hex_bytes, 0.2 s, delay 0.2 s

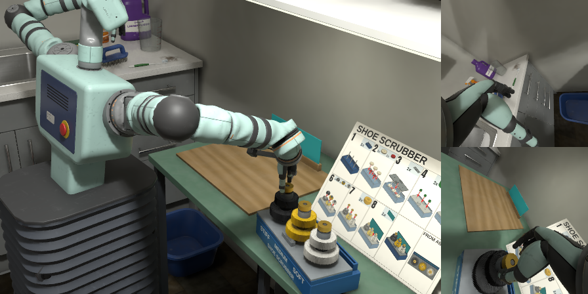R 183 690 1168, 0 100 0, 40 0 92, 32, tips 12 8 104, 12 69 105, 5 37 62. L -369 519 1930, 0 100 0, -19 0 -98, 81, tips 13 10 103, 18 -89 104, 3 -90 105. Base. Camera 862, 1 45 89, 100 -2 0

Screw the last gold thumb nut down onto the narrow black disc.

7FA7F97FF800800800A10800800800800800800800800800800800800800800800000800800800800800800800800800800800800
